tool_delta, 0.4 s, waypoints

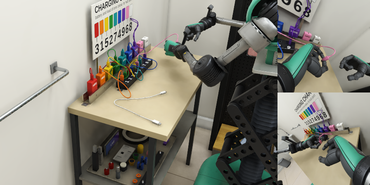R 306 624 1687, -15 39 -91, -99 0 17, 15, tips 15 26 124, 15 68 125, 7 43 74, -10 40 66, -21 39 59. L 224 647 1652, 40 31 86, 90 3 -43, 3, tips 18 -34 106, 18 -57 108, 6 -45 63, -10 -43 56, -22 -41 51. Base. Camera 744, 2 50 87, 100 -4 0

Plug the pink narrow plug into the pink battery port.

R509533500479477511496t500502500i500498500m499500500r500500500l500500501 L500500500500500500497t500496498i501506496m500500500r500500500l501501501 B500500500
